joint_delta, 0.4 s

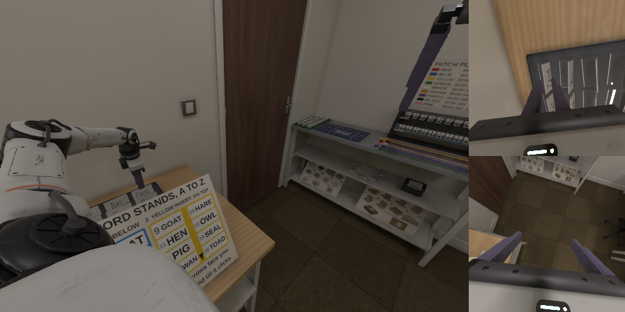R joints 130 -8 -90 37 -76 99 -141, 562 35 520, 40 6 -91, 14 -99 0, 128. L joints 44 97 -76 53 -74 61 -45, 213 824 82, 0 19 -98, 0 -98 -19, 24. Torso joints 392. Base. Camera 129 68 587, 57 66 -50, 75 -66 0

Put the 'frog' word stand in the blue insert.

R500500500499500500499500 L481451466438540457461500
